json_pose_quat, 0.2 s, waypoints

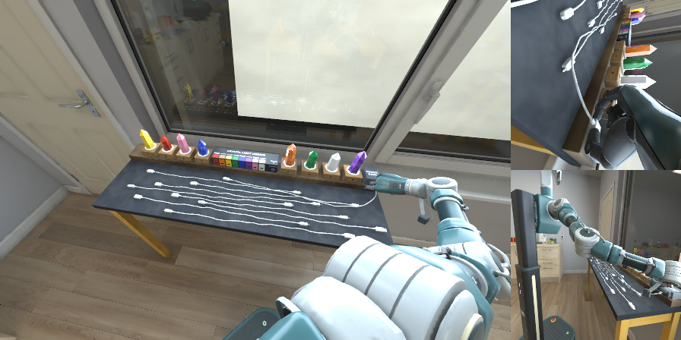R 214 -739 54, 47 -44 -77, 72 69 4, 5, tips 17 33 107, 21 59 109, 6 45 63, -10 43 56, -22 42 51. Base. Head -35 48. Camera 114 -52 694, 55 -38 -75, -57 -82 0
{"arm": {"position": [0.214, -0.739, 0.054], "rotation": [0.322, 0.376, 0.861, -0.117], "gripper": 0.005, "thumb": [0.017, 0.033, 0.107], "index": [0.021, 0.059, 0.109], "middle": [0.006, 0.045, 0.063], "ring": [-0.010, 0.043, 0.056], "little": [-0.022, 0.042, 0.051]}, "base": [0.000, 0.000, 0.000], "head": [-0.608, 0.839]}

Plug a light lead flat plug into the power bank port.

{"arm": {"position": [0.215, -0.741, 0.053], "gripper": 0.000, "thumb": [0.019, 0.044, 0.101], "index": [0.021, 0.047, 0.102], "middle": [0.006, 0.045, 0.062], "ring": [-0.011, 0.044, 0.055], "little": [-0.021, 0.041, 0.051]}}
